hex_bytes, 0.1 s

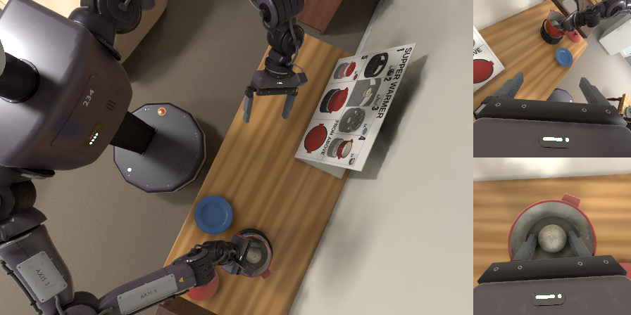R 57 1012 -241, 55 80 -22, -37 0 -93, 62. L 85 787 185, -14 68 -72, -92 -36 -16, 110. Camera 1099, 0 100 9, 100 0 0

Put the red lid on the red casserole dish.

83980278B8008008006F58017FB802800800800000
